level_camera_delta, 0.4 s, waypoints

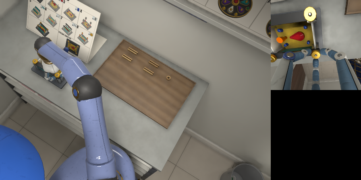R -301 1139 570, 0 100 0, 36 0 -93, 29, tips 0 -23 146, 19 11 147, -19 11 147. Base. Camera 2079, 7 91 40, 100 -7 0

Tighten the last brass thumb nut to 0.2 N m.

R500503500500530500479t500507498i491495496m510495496
